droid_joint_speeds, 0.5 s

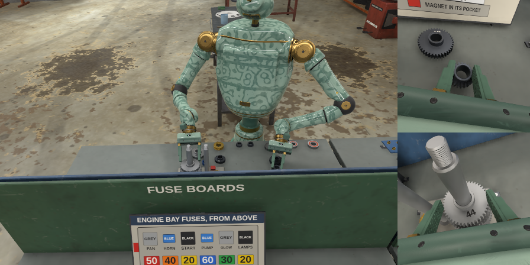R joints 25 30 -41 98 31 -50 -142, 555 -139 133, 75 33 -56, 39 -92 -3, 77. L joints 23 51 -82 116 -7 -82 -54, 372 234 47, 81 7 -58, 10 -99 2, 31. Torso joints 455. Base. Camera 1419 330 1018, -72 -35 -60, -40 92 -5

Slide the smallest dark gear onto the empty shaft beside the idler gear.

[-0.53, 0.25, 0.07, 0.56, -0.20, 0.04, 0.06, 0.30, 0.38, -0.03, 0.07, 0.38, 0.52, -0.01, -0.59, 1.00, 0.001, 0.000, 0.000, 0.000]
